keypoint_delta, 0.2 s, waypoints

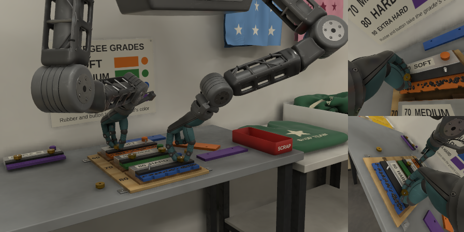R 10 335 1017, 0 100 0, -89 0 46, 18, tips 16 30 124, 24 64 125, 6 62 125, -10 40 65. L -197 334 1162, 0 100 1, 76 0 -66, 21, tips 13 -28 124, 24 -65 125, 7 -64 124, -10 -43 55. Base. Camera 1236, -1 21 98, 100 3 0

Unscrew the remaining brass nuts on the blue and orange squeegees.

R500500500488500518510500483t500510497i499494498m500495498r500500497 L501501501488499479512499519t500504500i500495500m500494500r500501504 B500500500
